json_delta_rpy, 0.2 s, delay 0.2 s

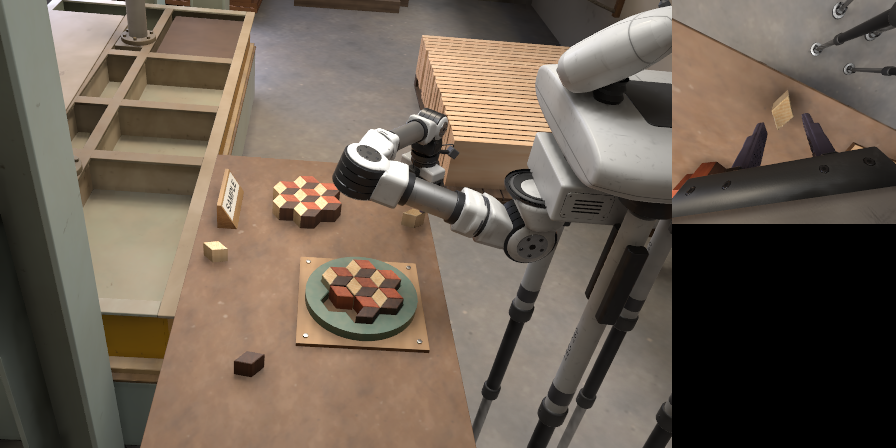R 408 -323 76, 0 0 -100, -64 77 0, 50. Base. Camera 683 1073 1020, -4 -80 -59, -100 -1 9

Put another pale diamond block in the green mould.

{"arm": {"position": {"x": -0.3, "y": -0.4, "z": -0.7}}}
